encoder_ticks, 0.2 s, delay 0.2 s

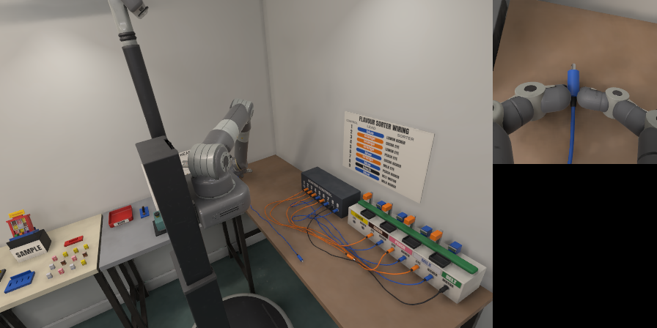R joints -43 76 18 88 -17 -30 74, 401 662 40, 15 74 -66, 99 -5 17, 5, tips 0 -16 158, 30 100 174, 0 12 160, -30 104 172. Torso joints 924. Base. Camera -148 -779 882, 36 82 -45, 88 -46 -14
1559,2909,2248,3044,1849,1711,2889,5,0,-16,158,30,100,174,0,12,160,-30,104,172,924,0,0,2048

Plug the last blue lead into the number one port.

1517,2805,2185,3134,2069,1624,2892,0,0,-9,154,30,98,175,0,1,154,-30,100,175,924,0,0,2048
